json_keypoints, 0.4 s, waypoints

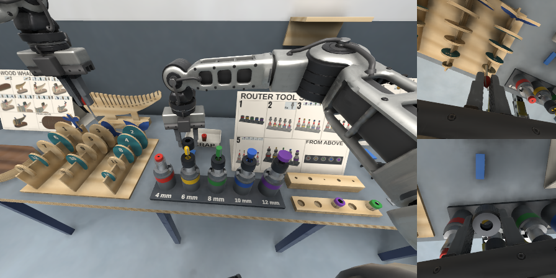R 465 -22 152, 0 0 -100, -12 -99 0, 40. L 547 244 287, 0 0 -100, -8 -100 0, 10. Base. Camera 123 -18 462, 73 -16 -66, -21 -98 0
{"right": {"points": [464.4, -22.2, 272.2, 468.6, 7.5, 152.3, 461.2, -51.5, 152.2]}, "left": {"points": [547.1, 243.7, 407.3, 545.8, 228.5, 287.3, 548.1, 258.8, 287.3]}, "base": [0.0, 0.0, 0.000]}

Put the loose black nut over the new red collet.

{"right": {"points": [447.5, 11.8, 286.8, 439.5, 35.4, 166.8, 455.8, -11.3, 166.8]}, "left": {"points": [546.8, 243.7, 407.3, 546.0, 233.7, 287.3, 547.5, 253.6, 287.3]}, "base": [-0.2, 0.0, 0.000]}
